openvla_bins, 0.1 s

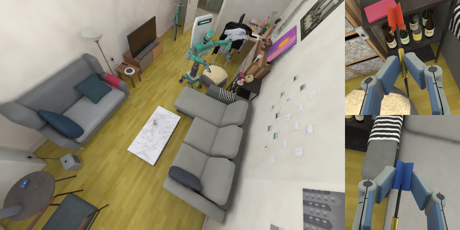R 714 -832 2202, 65 65 40, -49 76 -43, 20. L 1196 -1116 2393, 61 71 36, -57 70 -42, 8. Base. Camera 2538, 8 -45 -89

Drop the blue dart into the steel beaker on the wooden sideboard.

129 127 128 128 128 128 0 129 128 129 128 128 128 0 142 135 130
